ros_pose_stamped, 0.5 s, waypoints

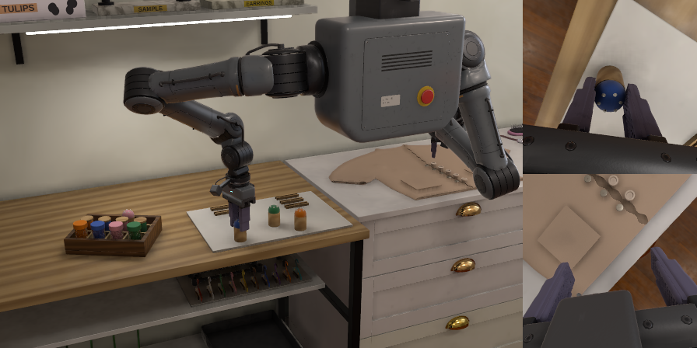R 307 -471 149, 36 -31 -88, -64 -77 0, 94. L 274 282 59, 0 0 -100, 96 27 0, 35. Camera -1267 833 812, 87 -35 -35, -38 -92 -2
right_pose: {position: {x: 0.3068, y: -0.4705, z: 0.1490}, orientation: {x: 0.911, y: -0.331, z: 0.231, w: 0.086}}
right_gripper: {position: 0.0940}
left_pose: {position: {x: 0.2736, y: 0.2824, z: 0.0590}, orientation: {x: 0.605, y: 0.796, z: 0.001, w: 0.001}}
left_gripper: {position: 0.0347}

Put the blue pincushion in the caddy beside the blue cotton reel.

right_pose: {position: {x: 0.3067, y: -0.4705, z: 0.1490}, orientation: {x: 0.911, y: -0.331, z: 0.231, w: 0.085}}
left_pose: {position: {x: 0.2873, y: 0.3041, z: 0.1222}, orientation: {x: 0.605, y: 0.796, z: 0.001, w: 0.001}}
left_gripper: {position: 0.0308}
